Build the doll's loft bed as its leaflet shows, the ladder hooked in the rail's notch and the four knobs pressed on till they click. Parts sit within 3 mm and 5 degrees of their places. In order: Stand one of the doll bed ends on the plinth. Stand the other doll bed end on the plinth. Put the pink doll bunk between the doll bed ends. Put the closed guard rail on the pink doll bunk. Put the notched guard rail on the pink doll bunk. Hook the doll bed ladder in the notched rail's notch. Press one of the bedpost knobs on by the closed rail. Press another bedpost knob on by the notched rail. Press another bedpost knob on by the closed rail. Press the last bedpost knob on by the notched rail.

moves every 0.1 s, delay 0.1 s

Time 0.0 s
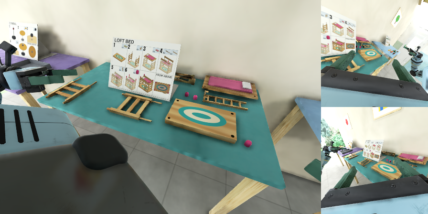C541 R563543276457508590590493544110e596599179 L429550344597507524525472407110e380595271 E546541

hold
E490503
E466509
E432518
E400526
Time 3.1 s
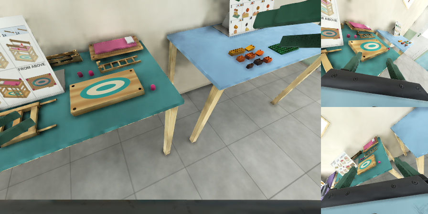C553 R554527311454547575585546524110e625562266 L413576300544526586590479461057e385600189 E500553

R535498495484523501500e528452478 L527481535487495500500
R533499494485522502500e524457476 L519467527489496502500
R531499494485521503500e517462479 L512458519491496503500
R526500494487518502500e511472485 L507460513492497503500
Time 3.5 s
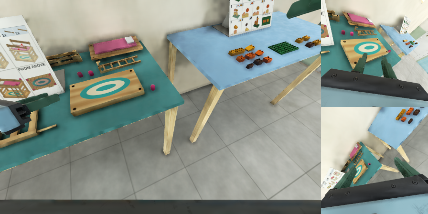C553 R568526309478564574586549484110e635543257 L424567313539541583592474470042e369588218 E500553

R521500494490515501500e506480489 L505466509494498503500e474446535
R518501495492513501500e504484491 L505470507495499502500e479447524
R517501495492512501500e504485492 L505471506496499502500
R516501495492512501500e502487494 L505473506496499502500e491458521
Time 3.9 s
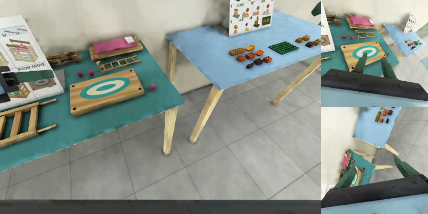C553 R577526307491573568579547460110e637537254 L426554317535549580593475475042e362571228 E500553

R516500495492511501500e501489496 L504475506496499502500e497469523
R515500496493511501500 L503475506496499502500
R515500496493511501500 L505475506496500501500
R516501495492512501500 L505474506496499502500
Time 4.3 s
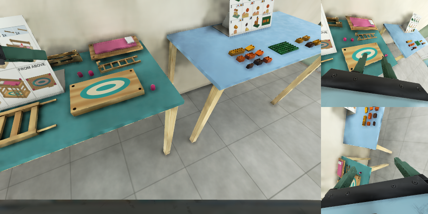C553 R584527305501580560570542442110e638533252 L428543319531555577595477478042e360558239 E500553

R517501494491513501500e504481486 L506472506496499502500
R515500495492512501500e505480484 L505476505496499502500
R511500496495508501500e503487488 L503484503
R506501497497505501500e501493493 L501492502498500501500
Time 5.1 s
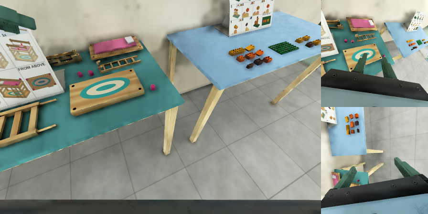C553 R592527302511588545553533422110e639524246 L430530322528562573596478482042e368552258 E500553

hold
hold
R500496500e500497500 L500495500e500496500
R500488500501500500500e500490499 L500487500e501489500
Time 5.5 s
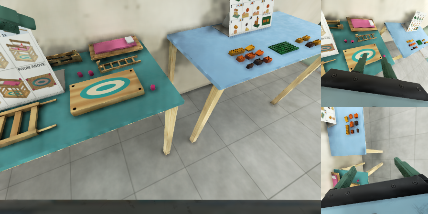C553 R592526302511588545553533422110e639524246 L430529322528562573596478482042e368552258 E500553

R500480499e499482498 L500479499501500500500e501481499
R500475499e498479500 L500475499e502479501
R500475499e497480502 L500476499e503480503
R500481500e498483501 L500481500e503482501
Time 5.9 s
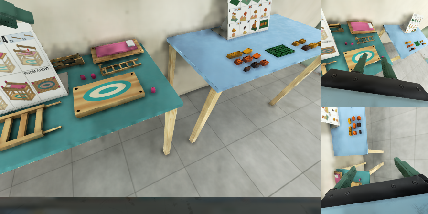C553 R592524304511588546553534422110e638523249 L430527324528562574596479482042e369551261 E500553

R500483501e499483499 L500484501e502482498
R500486501e501482497 L500487501e500483495
R500494501e501488497 L500494501499500500500e498490495
L500500501
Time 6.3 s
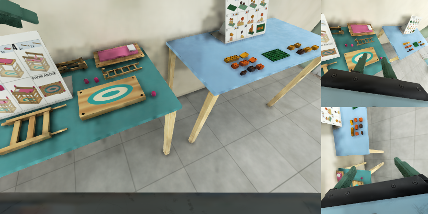C553 R592527306511588546553534422110e639525250 L430530327528562573596478482042e369552261 E500553

hold
hold
L500499499
hold
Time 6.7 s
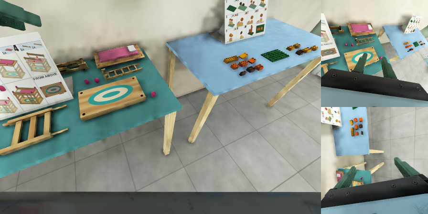C553 R592527306511588546553534422110e639525250 L430530327528562573596478482042e369552261 E500553

B504501507
B511504521
R499500502499500500500 B520507538
B527510552
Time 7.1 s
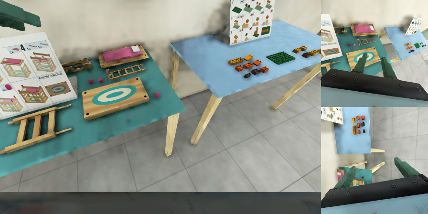C553 R592527306511588546553534422110e639526248 L430530326528562573596479482042e370553263 E500553

B532513562
B535514568
R499500500 B536514570
B535514568
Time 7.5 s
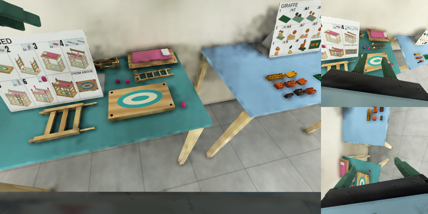C553 R592527306511588545553533422110e640525244 L430530326528562573596478482042e371552263 E500553

B532513561
B526510551
B519507538
B511504523
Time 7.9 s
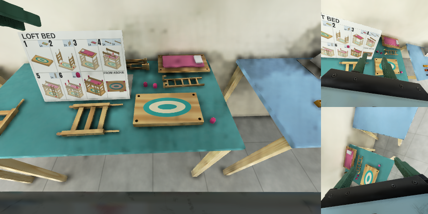C553 R592527306512589545553533422110e640525246 L430530326528562573596478482042e370552262 E500553

hold
hold
hold
hold
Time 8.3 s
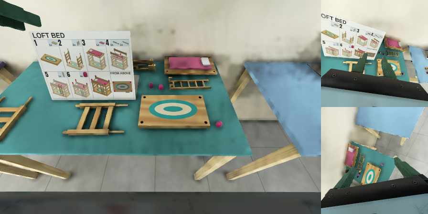C553 R592527306511588545553533422110e638525250 L430530327528562573596478482042e369552262 E500553

hold
hold
hold
L500507499499500501500
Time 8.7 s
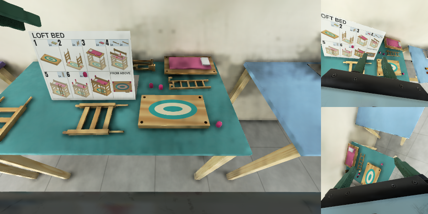C553 R592527306511588545553533422110e638525250 L430530327528562573596478482042e369552261 E500553

L499517500497499501500
L499529500495498502500
L499538499493498503500
L499547498491498505500
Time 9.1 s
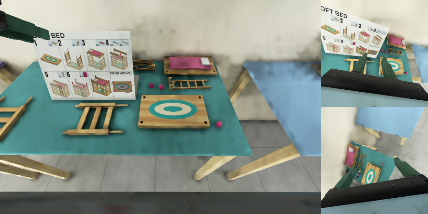C553 R592527306511588545553533422110e639525250 L430539326525567570597480485042e368555260 E500553

L498554498490497505500
L498558499490497505500
L498559498489497505500
L498558498489497505500
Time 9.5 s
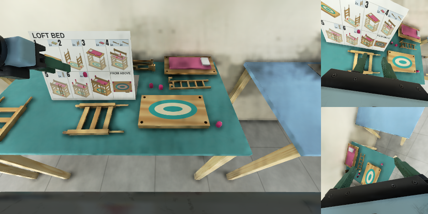C553 R592527306511588545553533422110e639525250 L429565325517579559599486492042e367562255 E500553

L498558498489497505500
L498558497489497506500
L499557497489497506500
L499556497490497505500
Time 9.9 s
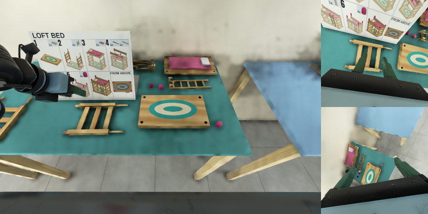C553 R592527306511588545553533422110e639525250 L428590324508589545600493498042e369570254 E500553

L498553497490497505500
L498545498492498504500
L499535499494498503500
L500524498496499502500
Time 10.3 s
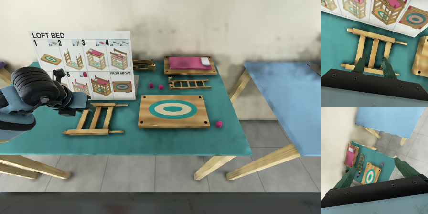C553 R592527306511588545553533422110e638525250 L428610323501594534600498502042e372576254 E500553

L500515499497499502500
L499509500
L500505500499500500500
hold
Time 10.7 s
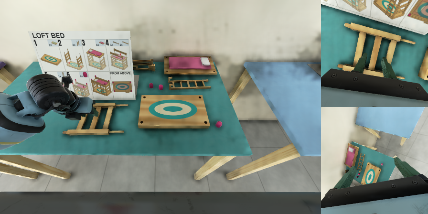C553 R592527306511588545553533422110e638525250 L427615323499595532600500503042e373578254 E500553

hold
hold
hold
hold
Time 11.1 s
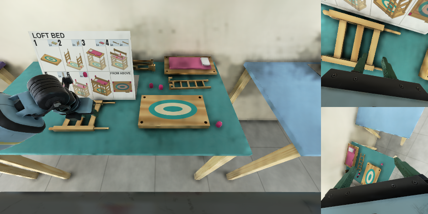C553 R592527306511588545553533422110e638525250 L427615323499595531600500503042e373578254 E500553

hold
hold
L497504506
L494509512500501500500
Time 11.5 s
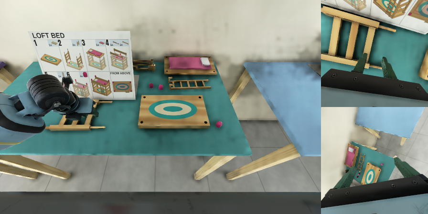C553 R592527306511588545553533422110e638525250 L427615324499595531600500503042e374578254 E500553

L494514515501502500500
L496516514
L498515510
L499512506
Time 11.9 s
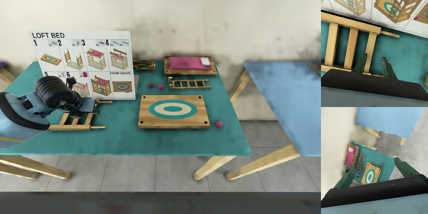C553 R592527306511588545553533422110e639525250 L425621329500595532600500501042e375580255 E500553

L500509503
L500506502
hold
L500506501
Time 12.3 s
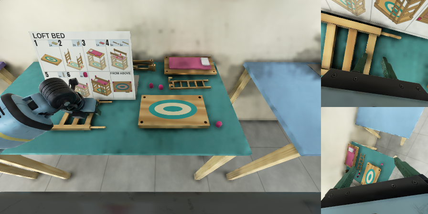C553 R592527306511588545553533422110e638525250 L425623331499595532600500501042e376581255 E500553

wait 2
L500496498500500500500
L499485495
L492476494
L484476493
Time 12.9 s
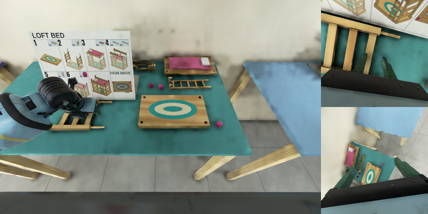C553 R592527306511588545553533422110e639525250 L425620329499595532600501501042e375580255 E500553

L474486496
L466497501499500499500
L466507504e486487485
L472511505
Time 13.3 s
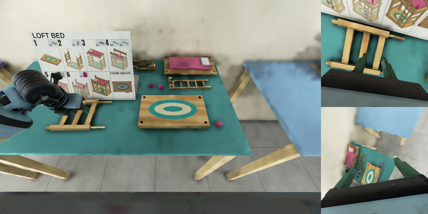C553 R592527306511588545553533422110e638525250 L413614328500595532600500501042e368573248 E500553

L484515506
L494518506
L500517505
L501513504
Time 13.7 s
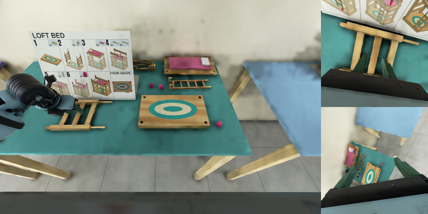C553 R592527306511588545553533422110e638525250 L407620330500595531600500501042e367573247 E500553

L500508503
L500505501
hold
hold
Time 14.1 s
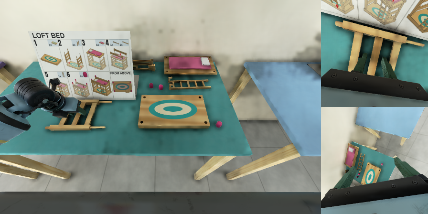C553 R592527306511588545553533422110e638525250 L407624332500595532600500501042e368575248 E500553

hold
L500501501499501500500
L500502501499501500460
L500502500500500500460
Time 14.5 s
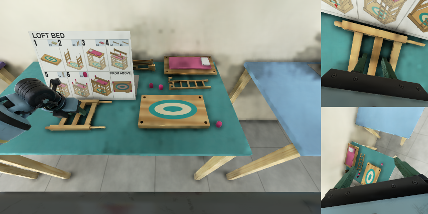C553 R592527306511588545553533422110e638525250 L407625332500595531600500500039e369575248 E500553

L500501500500500500461
hold
hold
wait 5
L501492500
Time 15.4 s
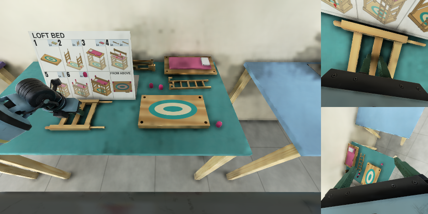C553 R592527306511588545553533422110e638525250 L407625332500595531600500500021e369575248 E500553

L503484499500500499500
L511480499500500497500
L522480499500499494500
L535479498501499490500
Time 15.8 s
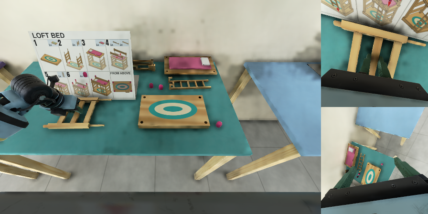C553 R592527306511588545553533422110e638525250 L409620331502595531600498500021e368574249 E500553

L544477497501499487500
L550476496501499486500
L552475497501499485500
L552475497501499485500
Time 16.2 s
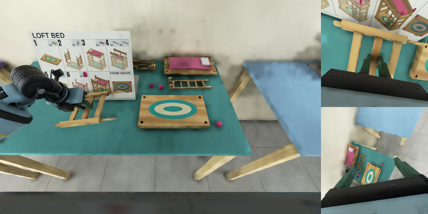C553 R592527306511588545553533422110e638525250 L429609330520592533598478502021e373577254 E500553

L552476497501499485500
L552476497501499484500
L553477497501500484500
L553479498501500484500
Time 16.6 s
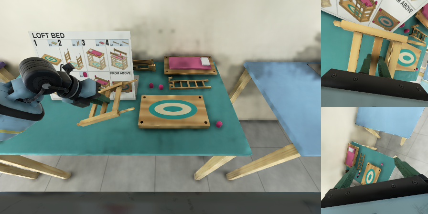C553 R592527306511588545553533422110e638525250 L452598329540585534590457503021e381582261 E500553

L554481500501500483500
L554483501501499483500
L553485501501500483500
L553486502501500483500
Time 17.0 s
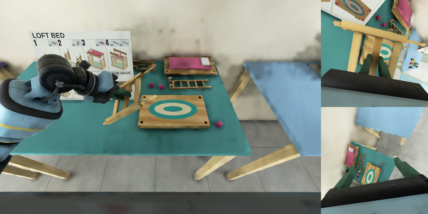C553 R592527306511588545553533422110e638525250 L475590329559572536577436503021e392589267 E500553

L553488503500500483500
L554490503500501483500e532516507
L554491504501501482500
L553493505501501482500
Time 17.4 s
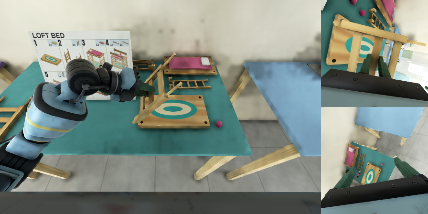C553 R592527306511588545553533422110e638525250 L495586330574558535561421502021e403594270 E500553

L552495506500501482500
L552495506500501482500
L552496506500501482500
L552496506501501482500
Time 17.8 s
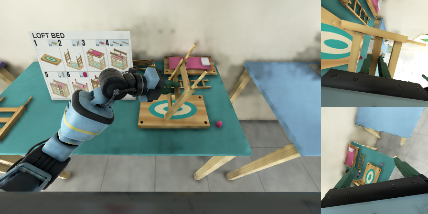C553 R592527306511588545553533422110e638525250 L521583333588533533534406501021e424603270 E500553

L551496506501501482500
L547496505500501483500
L542497505500501485500
L532502504501500489500
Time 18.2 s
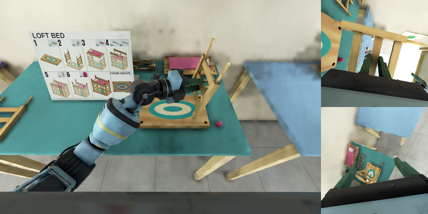C553 R592527306511588545553533422110e638525250 L539581335594512532512401500021e437605269 E500553

L521508502501500493500
L509512501500500496500
L502512500
L500510500
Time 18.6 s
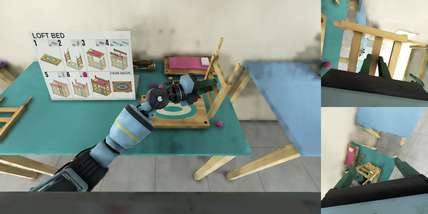C553 R592527306511588545553533422110e638525250 L549584337595500532500400500021e446607266 E500553

L500506500
hold
hold
hold
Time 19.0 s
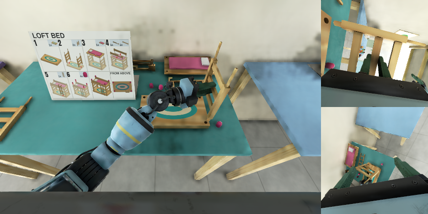C553 R592527306511588545553533422110e638525250 L549586337595500532500400500021e446607266 E500553

L498505499
L497509499501501500500
L497510499
L498508499
L499507500
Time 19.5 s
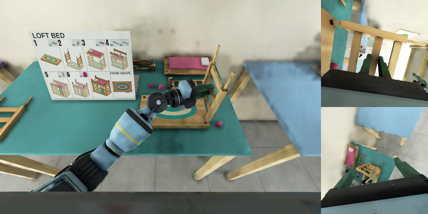C553 R592527306511588545553533422110e638525250 L548589336595500531500400499021e445608265 E500553

L500506500
L500505500
L500503499
hold
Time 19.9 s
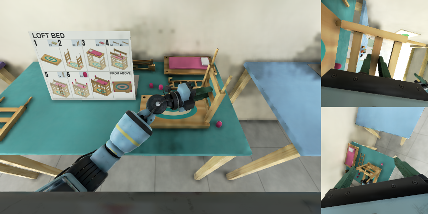C553 R592527306511588545553533422110e638525250 L548592336595500531500400499021e445609264 E500553

L500500500
hold
hold
L500504500
L500509500501500500500
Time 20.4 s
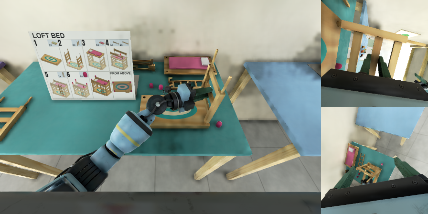C553 R592527306511588545553533422110e638525250 L548592336595500531500400499021e445609264 E500553

L500509500
L500505500
hold
hold
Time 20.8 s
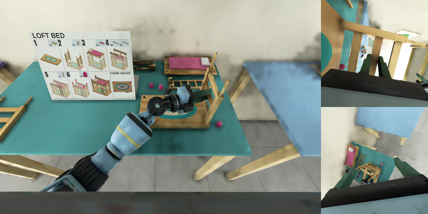C553 R592527306511588545553533422110e639525250 L548595336595499531500400499021e446609263 E500553

L500501500500500500519
L500500500
hold
hold
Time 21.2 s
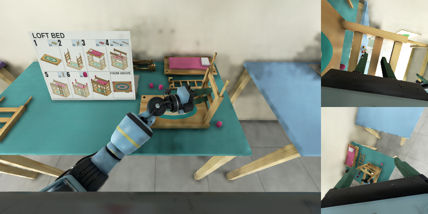C553 R592527306511588545553533422110e638525250 L548595336595499531500400499040e446609263 E500553

hold
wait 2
L492500497
L483500495
L475500493
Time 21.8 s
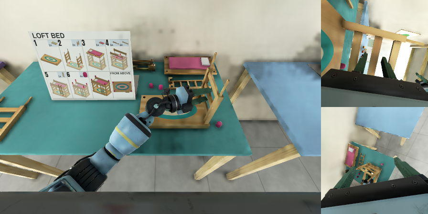C553 R592527306511588545553533422110e638525250 L546595336595499531500400499040e444610262 E500553

L470500493
L466499496498499502500
L462498500495498505500
L454496504492497508500
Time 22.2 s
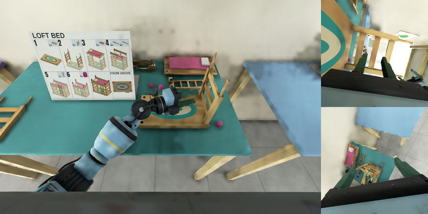C553 R592527306511588545553533422110e638525250 L530595333595504532503400502040e430612259 E500553

L448496506491496510500
L445496506490495510500
L445496506490495510500
L445496505490495511500
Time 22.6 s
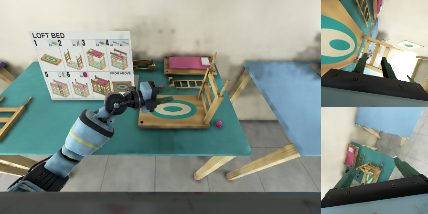C553 R592527306511588545553533422110e639525250 L510593335591520537515402516040e416609259 E500553

L445497505490494512500
L444498504490493513500
L445498503491493513500
L446498501491492513500e465475499
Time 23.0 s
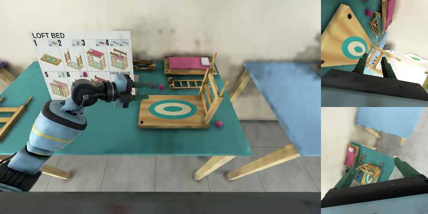C553 R592527306511588545553533422110e639525250 L484592337580544541532411533040e396599259 E500553

L447499500491491514500
L447501499492490515500
L447501499492490516500
L448501498492489516500
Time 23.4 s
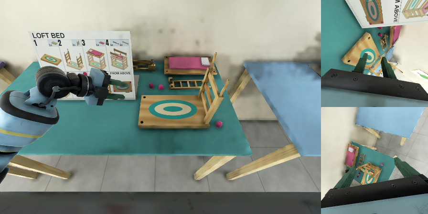C553 R592527306511588545553533422110e639525250 L461592336562565544544425549040e383589257 E500553

L448501497492489517500
L448501496492489517500
L448501496493489517500
L449501495493489516500
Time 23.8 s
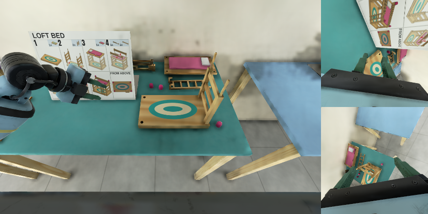C553 R592527306511588545553533422110e638525250 L438593335536582544550443565040e375579255 E500553

L451501495493489516500
L458500496494491514500
L466500497494493511500
L476500498496495508500
